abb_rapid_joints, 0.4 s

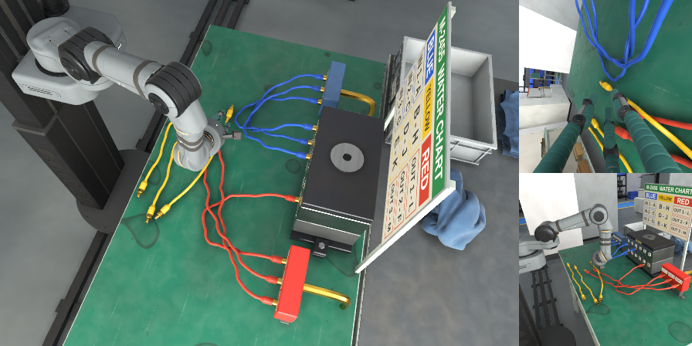R joints 27 -5 67 117 -91 -63 -138, 479 63 62, 1 82 -58, 86 -31 -41, 33. Torso joints 832. Base. Camera 717 -647 1081, -6 48 -88, 97 23 6
MoveAbsJ [26.5,-4.8,67.4,117.0,-90.8,-62.6,-138.0], vmax, fine, tool0;
g_MoveTo 33.0;
Set_torso [831.5];
Set_base [0.0,0.0,0.0];

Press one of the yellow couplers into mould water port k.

MoveAbsJ [25.8,-3.4,67.1,121.8,-84.5,-61.7,-143.7], vmax, fine, tool0;
g_MoveTo 36.0;
